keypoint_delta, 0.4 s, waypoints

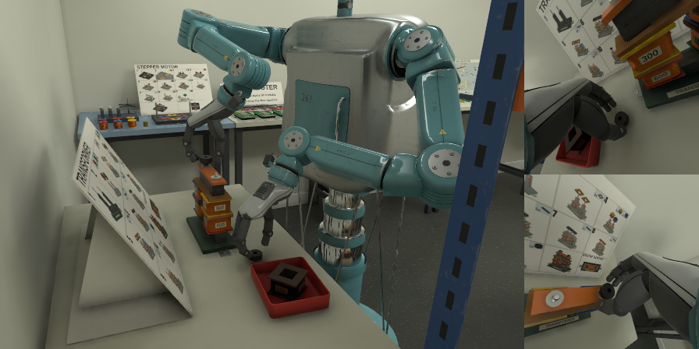R -126 273 875, 1 100 1, -95 1 32, 41, tips 15 18 124, 22 74 126, 4 75 125. L -7 416 727, 0 100 0, 71 1 71, 42, tips 15 -19 124, 21 -75 125, 4 -76 126. Base. Camera 451, 1 34 94, 100 -2 0

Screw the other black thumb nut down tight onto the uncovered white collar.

R494500502504500498494500498t500500500i499501500m500500500 L500509501497500498504500504t500498500i500501500m500502500 B500500500
